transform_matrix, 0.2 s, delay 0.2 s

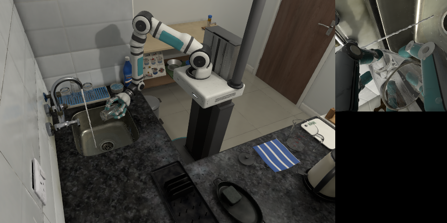R 561 -159 887, 87 35 -35, -45 86 -26, 58, tips 0 -36 145, 35 -15 145, 20 33 145, -21 30 145, -40 -13 145. Base. Camera 797 886 1804, -39 -64 -66, -87 49 5
matrix: -0.205 -0.446 0.871 0.561 -0.384 0.855 0.348 -0.159 -0.900 -0.264 -0.347 0.887; gripper: 0.058; thumb: 0.000 -0.036 0.145; index: 0.035 -0.015 0.145; middle: 0.020 0.033 0.145; ring: -0.021 0.030 0.145; little: -0.040 -0.013 0.145
base: 0.000 0.000 0.000

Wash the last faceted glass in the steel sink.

matrix: -0.340 -0.553 0.761 0.448 -0.485 0.796 0.362 -0.176 -0.806 -0.246 -0.538 0.914; gripper: 0.043; thumb: 0.000 -0.008 0.131; index: 0.000 -0.001 0.126; middle: 0.000 0.000 0.125; ring: 0.001 -0.001 0.125; little: -0.002 -0.001 0.126
